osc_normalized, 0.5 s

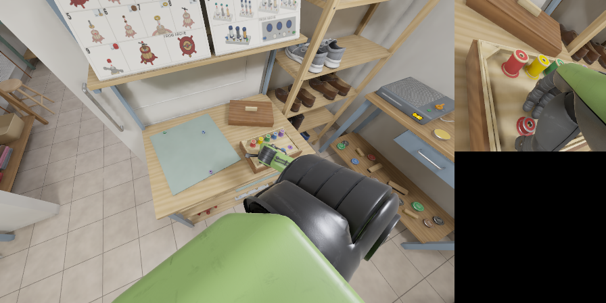R 326 -430 930, -3 -3 -100, 62 -78 0, 34, tips 15 22 124, 24 71 125, 6 69 126, -10 41 62. Base. Camera 105 -40 1646, 43 -31 -85, -59 -81 0

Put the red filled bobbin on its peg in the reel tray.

[0.017, 0.042, 0.155, -0.036, -0.018, 0.063, 0.52, 0.002, 0.063, -0.007, 0.000, -0.023, -0.001, 0.000, -0.026, -0.007, 0.000, -0.004, -0.005, 0.000, 0.000, 0.000]
